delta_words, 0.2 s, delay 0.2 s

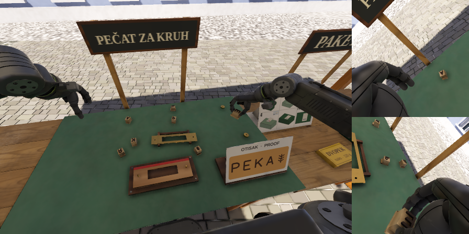R 277 401 415, 0 100 0, -69 0 72, 23, tips 13 21 105, 20 56 105, 5 56 105, -9 35 47, -18 35 43. L -312 292 322, 0 100 -1, 19 -1 -98, 63, tips 13 0 105, 20 -74 106, 5 -78 105, -8 -33 56, -18 -32 50. Base. Camera 608, 0 73 69, 100 0 0

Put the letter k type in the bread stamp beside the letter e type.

R left 104 down 32 near 67 cw 11 close 15t502518495i499491498m500492497r500500500l500500500 L right 40 down 105 away 27 cw 1 close 16t500490500i500506500m500507500r500499499l501501501 B500500500
